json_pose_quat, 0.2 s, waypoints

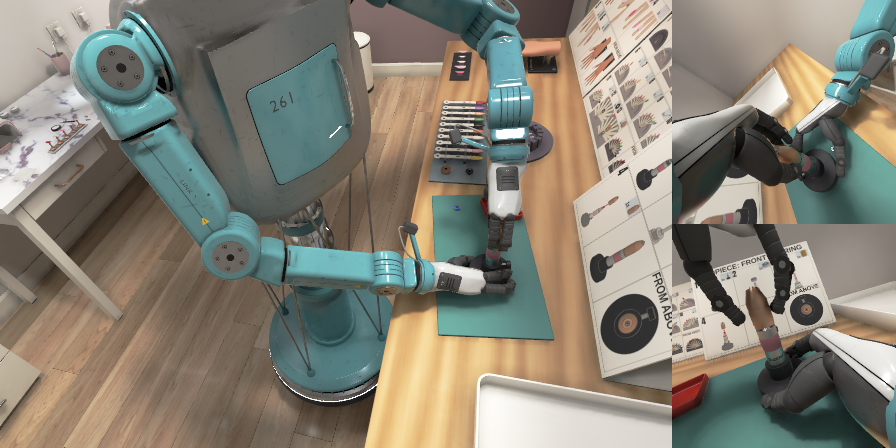R 439 127 21, 1 86 -51, 99 4 10, 67, tips 16 13 125, 22 91 128, 5 101 125. L 445 128 125, 0 1 -100, -62 78 1, 31, tips 15 -24 124, 24 -70 126, 6 -70 126. Base. Camera 663 -383 719, -56 42 -71, 70 70 -14
{"right": {"position": [0.439, 0.127, 0.021], "rotation": [0.325, -0.584, -0.644, -0.371], "gripper": 0.067, "thumb": [0.016, 0.013, 0.125], "index": [0.022, 0.091, 0.128], "middle": [0.005, 0.101, 0.125]}, "left": {"position": [0.445, 0.128, 0.125], "rotation": [0.004, -0.330, 0.944, 0.006], "gripper": 0.031, "thumb": [0.015, -0.024, 0.124], "index": [0.024, -0.070, 0.126], "middle": [0.006, -0.070, 0.126]}, "base": [0.000, 0.000, 0.000]}

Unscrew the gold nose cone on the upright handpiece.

{"right": {"position": [0.440, 0.127, 0.020], "rotation": [0.329, -0.587, -0.643, -0.366], "gripper": 0.052, "thumb": [0.020, 0.044, 0.118], "index": [0.017, 0.082, 0.128], "middle": [0.009, 0.080, 0.125]}, "left": {"position": [0.447, 0.130, 0.127], "rotation": [0.001, -0.142, 0.990, 0.003], "gripper": 0.032, "thumb": [0.016, -0.024, 0.124], "index": [0.024, -0.071, 0.126]}}
